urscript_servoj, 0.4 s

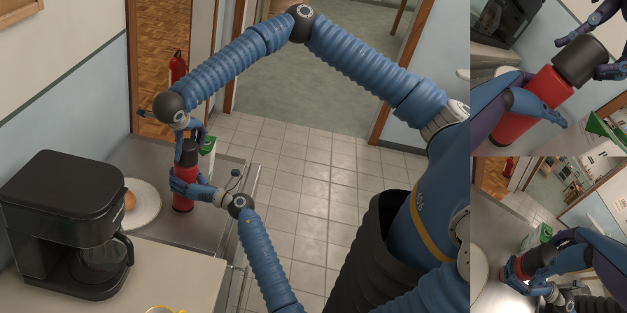R joints 110 22 -121 87 -79 106 -16, 747 -159 195, -2 -3 -100, -29 -96 3, 77, tips 14 -1 145, 23 91 143, 6 92 143, -11 86 139. L joints 24 4 -49 97 -48 -43 152, 752 -205 86, 64 -76 0, -76 -64 0, 59, tips 14 -5 146, 23 -84 141, 6 -73 142, -10 -82 138. Torso joints 476. Camera 464 827 958, 10 -80 -60, -97 -21 12
servoj([1.9253, 0.3765, -2.1168, 1.5223, -1.3805, 1.8558, -0.2871]) # right
rq_move(86) # right
set_thumb([0.014, -0.001, 0.145]) # right
set_index([0.023, 0.091, 0.143]) # right
set_middle([0.006, 0.092, 0.143]) # right
set_ring([-0.011, 0.086, 0.139]) # right
servoj([0.4173, 0.0645, -0.8470, 1.6871, -0.8309, -0.7539, 2.6513]) # left
rq_move(126) # left
set_thumb([0.014, -0.005, 0.146]) # left
set_index([0.023, -0.084, 0.141]) # left
set_middle([0.006, -0.073, 0.142]) # left
set_ring([-0.010, -0.082, 0.138]) # left
set_torso([0.476])

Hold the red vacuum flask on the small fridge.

servoj([1.8714, 0.3707, -2.0946, 1.3469, -1.0599, 1.9234, 0.1653]) # right
rq_move(118) # right
set_thumb([0.016, 0.031, 0.147]) # right
set_index([0.021, 0.064, 0.139]) # right
set_middle([0.006, 0.078, 0.142]) # right
set_ring([-0.010, 0.082, 0.138]) # right
rq_move(159) # left
set_thumb([0.014, -0.038, 0.146]) # left
set_index([0.022, -0.064, 0.139]) # left
set_middle([0.006, -0.063, 0.139]) # left
set_ring([-0.010, -0.073, 0.137]) # left
